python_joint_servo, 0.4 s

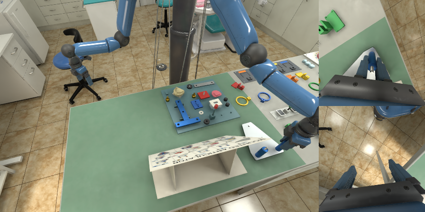R joints 24 15 88 0 -103 -24, 492 -397 66, 0 0 -100, 0 100 0, 94. L joints 66 46 38 0 -84 -148, 325 760 73, 0 0 -100, 99 13 0, 24. Torso joints 770. Base. Camera 870 461 761, -51 -36 -79, -53 85 -4
right.servo_j([0.414, 0.269, 1.529, 0.000, -1.799, -0.414])
right.gripper.move(0.094)
left.servo_j([1.147, 0.799, 0.663, 0.000, -1.464, -2.587])
left.gripper.move(0.024)
torso.move(0.770)
base.move(0.000, 0.000, 0.000)

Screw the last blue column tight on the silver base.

left.servo_j([1.147, 0.800, 0.661, -0.001, -1.462, -2.875])
left.gripper.move(0.039)
